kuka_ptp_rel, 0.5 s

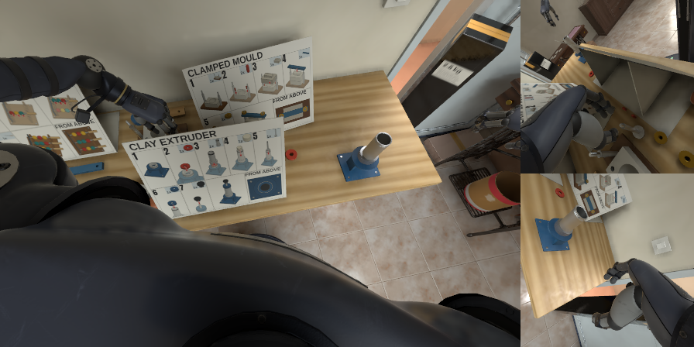R joints 48 68 -53 74 109 -55 -82, 579 -462 263, 30 -13 -95, 42 91 1, 65, tips 15 7 124, 23 87 125, 6 87 125, -10 40 66, -21 40 60. L joints 66 84 -101 92 132 -53 -102, 367 419 170, 0 0 -100, -10 99 0, 26, tips 15 -26 124, 24 -67 126, 6 -67 126, -10 -40 66, -22 -39 59. Torso joints 891. Base. Head 18 68. Camera 104 17 757, 36 12 -93, 31 -95 0

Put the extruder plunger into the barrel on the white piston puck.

R: PTP_REL {A1 -0.06, A2 0.06, A3 0.03, A4 0.02, A5 0.09, A6 0.02, A7 -0.08}
R: GRIP(65.2)
L: PTP_REL {A1 -6.12, A2 -4.98, A3 -0.84, A4 -6.06, A5 4.58, A6 4.32, A7 -7.05}
